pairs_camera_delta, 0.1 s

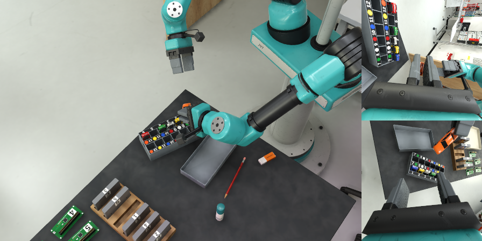R 9 -179 1427, 18 97 15, -56 22 -80, 58. L 13 -20 1327, -62 -22 75, -18 -89 -42, 10. Camera 1332, -3 -54 -84

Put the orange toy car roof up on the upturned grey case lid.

R: position x=+2 y=+12 z=-19 rotation rx=-2.0 ry=+14.5 rz=+1.4 | L: position x=+4 y=+0 z=+0 rotation rx=+0.6 ry=+0.6 rz=+0.1 grip=-10
